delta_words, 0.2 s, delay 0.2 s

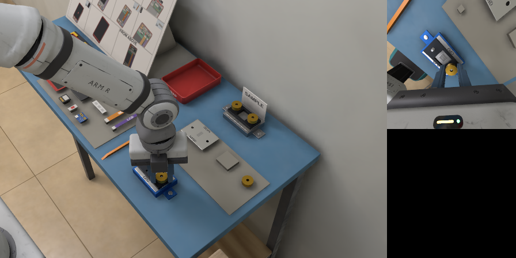R -68 753 507, 0 100 0, 100 0 6, 25. Camera 792, 0 76 65, 100 0 0

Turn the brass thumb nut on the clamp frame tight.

R right 0 ccw 4 close 8
